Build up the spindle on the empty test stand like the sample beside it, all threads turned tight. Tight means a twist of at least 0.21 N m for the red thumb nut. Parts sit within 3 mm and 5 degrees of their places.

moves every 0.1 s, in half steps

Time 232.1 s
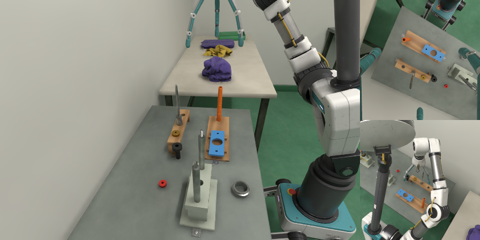C535 R528536420500600500478500403175t500404700i583548700m417548700e588507471

R503498496
Rt500506500i495497500m505497500
R503498496500496500500t500512500i490494500m510494500
Rt500512500i490494500m510494500
Rt500511500i491495500m509495500
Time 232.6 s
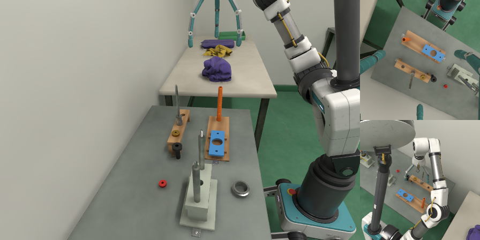C535 R528536419500600500479500402157t500415700i574542700m426542700e588507471

Rt500511500i490495500m510495500
Rt500511500i490495500m510495500
Rt500511500i491495500m509495500
Rt500511500i491494500m509494500
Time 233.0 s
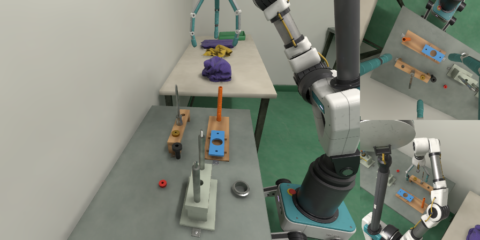C535 R528536419500600500479500402130t500429700i562536700m438536700e587507471

Rt500511500i491494500m509494500
Rt500511500i490494500m510494500
R503496496t500511500i490494500m510495500
R503496494t500511500i490494500m510494500
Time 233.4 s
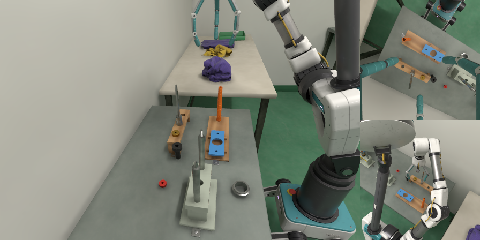C535 R528536419500600500479500402102t500444700i550529700m450529700e587507471

Rt500511500i490494500m510494500
Rt500512500i490494500m510494500
Rt500512500i490494500m510494500
Rt500504500i496498500m504498500
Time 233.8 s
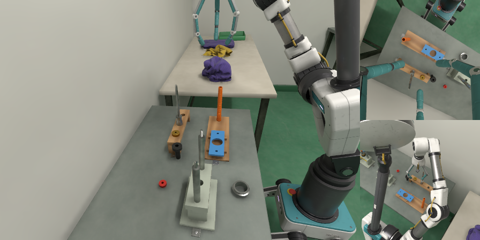C535 R528536419500600500479500402072t500459700i537521700m463522700e587507471

Rt500514497i482490496m518490496
Rt500504500i497499500m503499500
Rt500506499i494496499m506496499
Rt500496502i504503502m496502502
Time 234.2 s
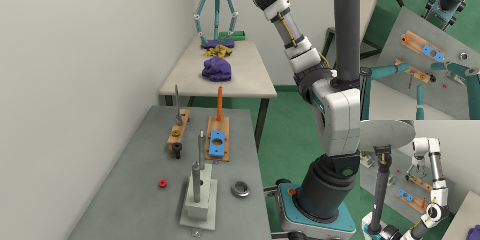C535 R528536419500600500479500402054t500467699i529517699m471517699e587507471

R501500497t500498501
Re499498503
Ri501500500e500494504
Re502490508
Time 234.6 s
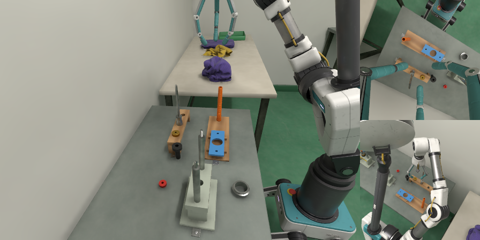C535 R528536419500600500479500402057t500465700i530518700m470517700e588506471

R502500499e502486508
Re503484510
Re505480509
Re506476511
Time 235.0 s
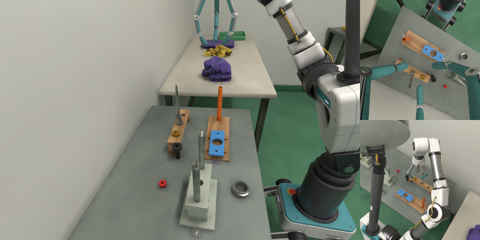C535 R528537419500600500479500402057t500465700i530517700m470517700e589503472

Re507472510
Re508470511
Re508468511
Re508466511
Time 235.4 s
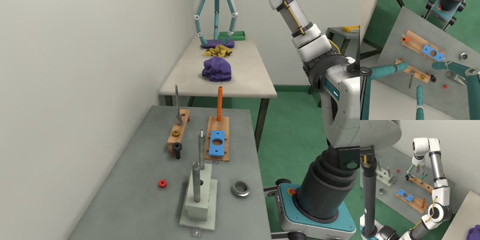C535 R528536419500600500479500402057t500465700i530517700m470517700e591498473

Re507464510
Re507464510
Re507464510
Re507464510
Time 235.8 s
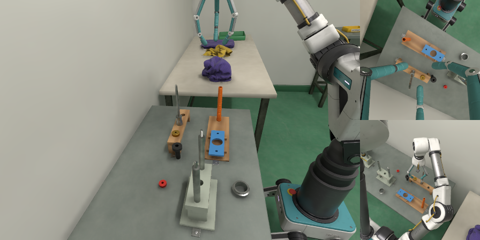C535 R528536419500600500479500402057t500465700i530517700m470517700e593491474

R503500496e507464510
Re506464508
Re506464508
Re504464507
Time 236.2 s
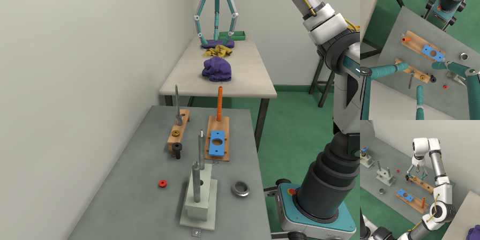C535 R528537419500600500479500402057t500465700i530517700m470517700e595485475

Re504464507
Re504464507
Re504464507
Re502464508
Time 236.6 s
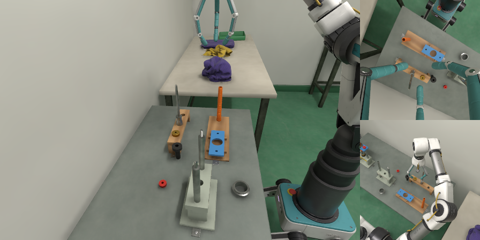C535 R528537419500600500479500402057t500465700i530517700m470517700e596479476

Re502464508
R502496499e501464506
R501496497e501466506
Re499466507
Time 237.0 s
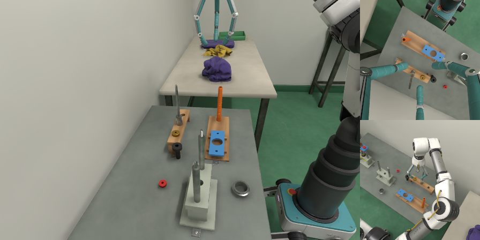C535 R528536419500600500479500402057t500465700i530517700m470517700e596472476

R503496496e499472507
Re498476505
Re498482505
hold
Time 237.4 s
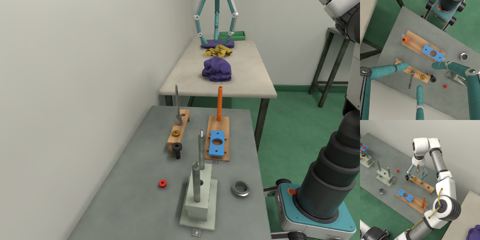C535 R528537419500600500479500402057t500465700i530517700m470517700e596468477

Re497490504
hold
hold
hold
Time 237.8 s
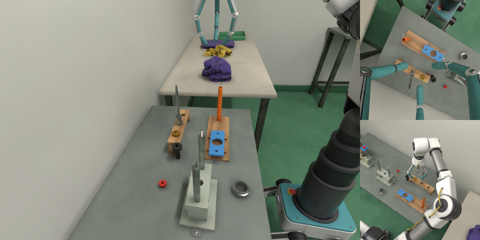C535 R528537419500600500479500402057t500465700i530517700m470517700e596466477

hold
hold
B501507502
B503521506
B506537510
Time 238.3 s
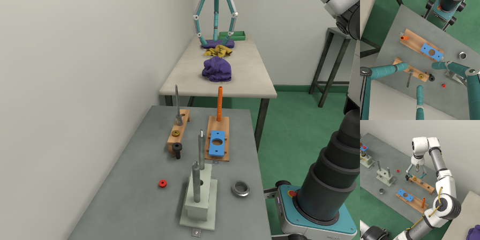C535 R526536415500600498480498402057t500465700i530517700m470517700e594466473

B508550513
B509556514
B508556515
B507549514
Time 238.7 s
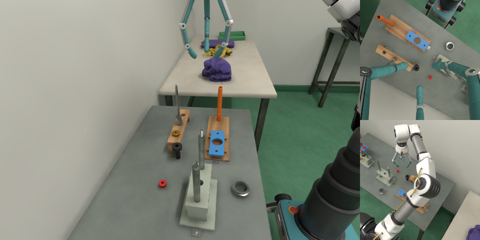C535 R515536383500600500485500401057t500465700i530517700m470517700e581466447

B506537511
B504522507
hold
hold
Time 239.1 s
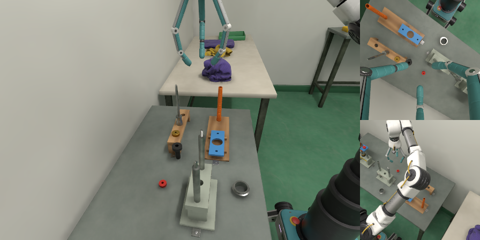C535 R512536373500600500486500401057t500465700i530517700m470517700e577466438

hold
hold
hold
hold
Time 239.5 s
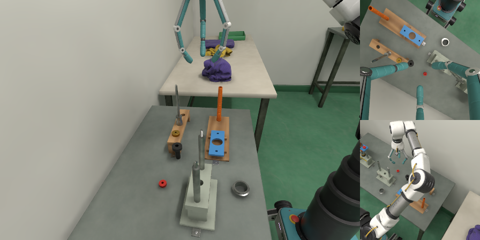C535 R513536377500600499486499401057t500465700i530517700m470517700e577466439

hold
hold
hold
hold
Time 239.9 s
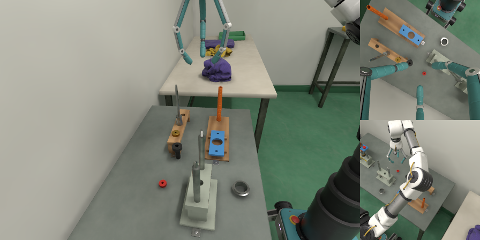C535 R513536375500600500486500401057t500465700i530517700m470517700e576466437

hold
hold
hold
hold
R501500497500498500500
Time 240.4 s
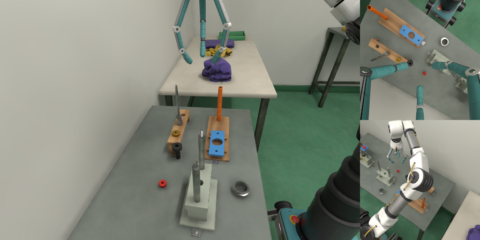C535 R513536375500600500486500401057t500465700i530517700m470517700e576466438

R496508497500494500500
R487520498500486500500
R478538498501476502500e470538507
R470556498503464501500e457556509
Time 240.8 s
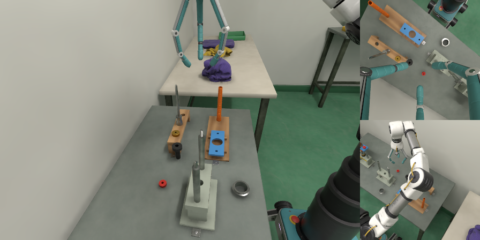C535 R511539375500600499492499400057t500465700i530517700m470517700e575468438

R462574500503454501500e449572511
R454590502501446502500e443586512
R449604502501438502500e441600513
R447618503501432502500e442612514
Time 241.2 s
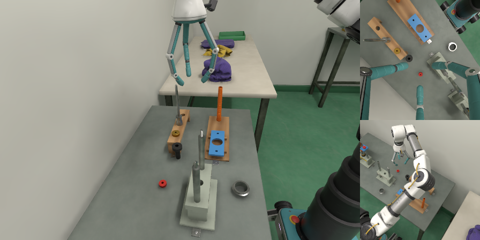C535 R504553376500600500520500402057t500465700i530517700m470517700e566481440

R448630504501430502500e444624513
R449638506498428501500e451630514
R455644508498430501500e455636510
R460646510499432503500e465640511
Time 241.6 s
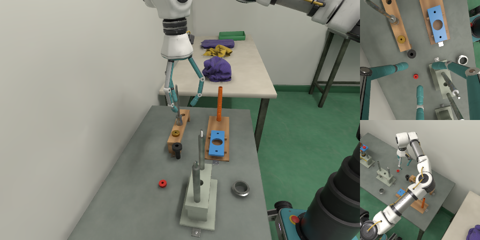C535 R495574377500600500556500417057t500465700i530517700m470517700e557500441

R466644513501436502500e472640508
R473640514501440502500e484628508
R481632516500446500500e493620508
R488618515500452500500e499606507
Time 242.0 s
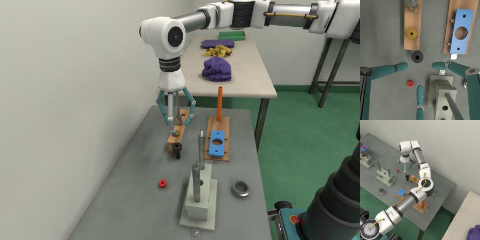C535 R490597379500600499581500441057t500465700i530517700m470517700e554521442

R492602515500460500500e503592505
R496582513503470501500e504574503
R500558509503478501500e503554501
R503534505
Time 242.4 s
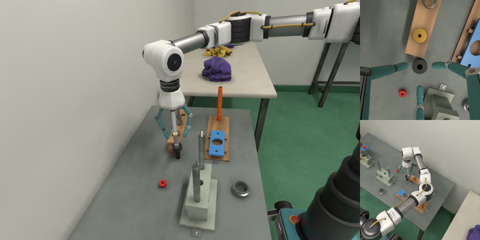C535 R489612382500600500591500458057t500465700i530517700m470517700e554534443

R501516502
R502504499500498500500
hold
hold
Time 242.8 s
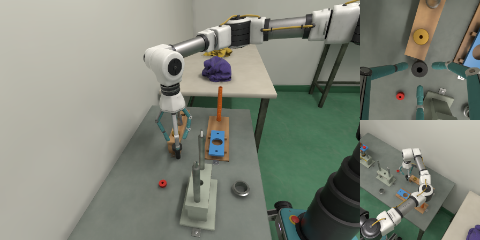C535 R489614382500600500592500461057t500465700i530517700m470517700e554536443

hold
R501512497
R501526497
R501538497
R501538497
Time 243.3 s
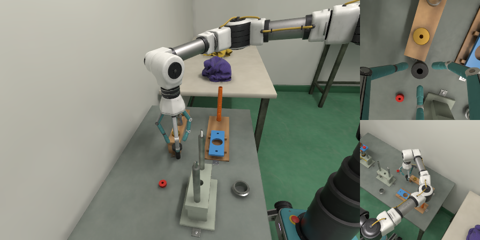C535 R489618382500600500592500460057t500465700i530517700m470517700e554538442

R502526499
hold
hold
hold
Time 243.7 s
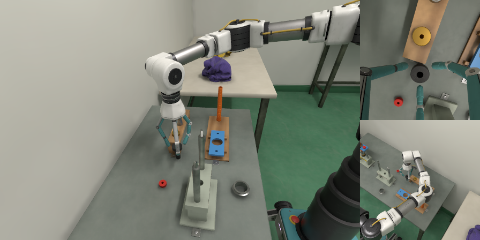C535 R489621382500600500592500460057t500465700i530517700m470517700e554539442

hold
Rt500506500i496498500m505497500
R503498496
Rt500506500i496498500m505497500
Rt500506500i496497500m505497500
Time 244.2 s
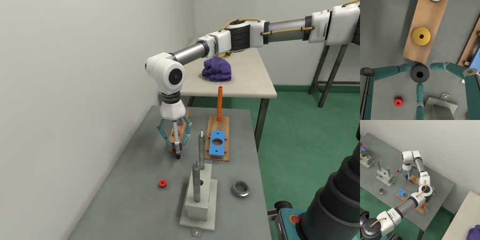C535 R489621382500600500592500460046t500472700i526515700m475514700e554539442

Rt500506500i496497500m505497500
Rt500506500i496497500m505497500
Rt500506500i495498500m505497500
Rt500503499i497499499m503498499
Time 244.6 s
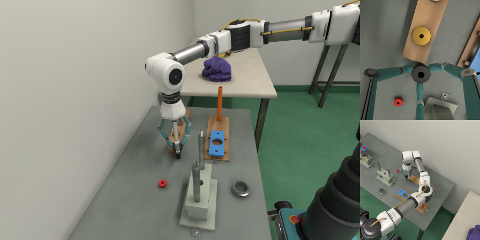C535 R489621382500600500592500460037t500477700i523513700m479512700e554539442

Rt500506497i492496497m508495497
Rt500510496i487492495m514492495
R502488499t500512497i485491496m515492495
R502470499t500511497i486491496
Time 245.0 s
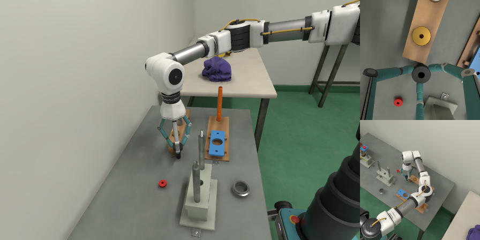C535 R489621382500600500592500460035t500479699i523513699m480512699e554539442

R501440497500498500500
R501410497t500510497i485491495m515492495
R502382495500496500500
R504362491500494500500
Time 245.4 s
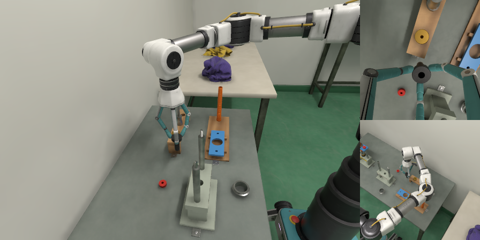C535 R489607382500600500592500462034t500479699i523513699m480512699e554534443

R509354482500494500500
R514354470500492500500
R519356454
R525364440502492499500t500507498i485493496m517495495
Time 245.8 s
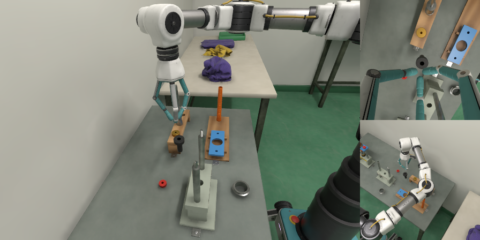C535 R490584377500600499594500465008t500488696i509505695m493504695e553523441

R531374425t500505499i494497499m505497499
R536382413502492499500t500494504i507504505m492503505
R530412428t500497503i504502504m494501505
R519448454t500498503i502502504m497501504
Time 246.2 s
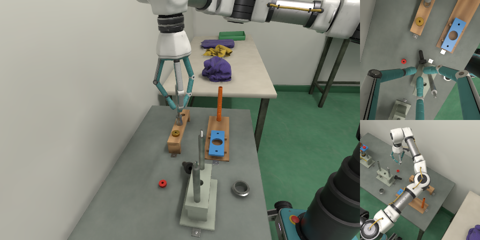C535 R495567365500600500595500469016t500485699i513507699m489506699e551513433

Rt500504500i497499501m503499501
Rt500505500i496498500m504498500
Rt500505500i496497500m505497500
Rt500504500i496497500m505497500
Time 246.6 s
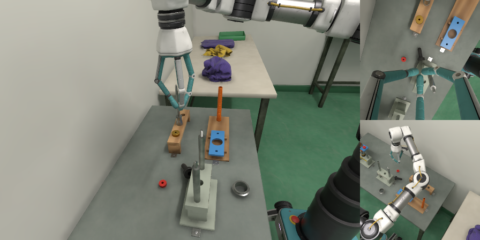C535 R496566364500600500595500469004t500491699i508505700m494503700e550512432

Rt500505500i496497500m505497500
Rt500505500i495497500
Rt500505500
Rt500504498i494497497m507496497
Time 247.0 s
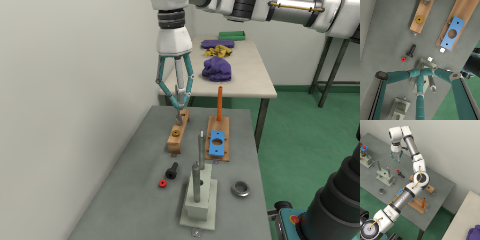C535 R496566364500600500595500469000t500494700i506503701m495503701e550512432

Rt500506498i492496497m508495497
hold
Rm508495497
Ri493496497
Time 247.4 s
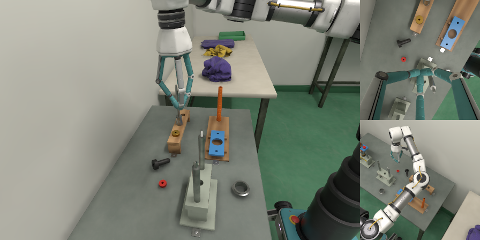C535 R495566364500600500595500469000t500495700i505503700m496503701e550512432

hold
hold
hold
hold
